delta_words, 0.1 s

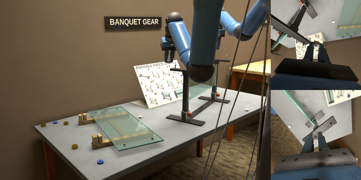R 542 148 1671, -1 100 9, -43 -8 90, 19. L 171 170 1274, -3 87 50, -100 0 -8, 19. Base. Camera 532, -1 25 97, 100 2 0

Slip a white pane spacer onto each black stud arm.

R right 0 tipaway 0 close 19 L right 0 close 19 B494502455
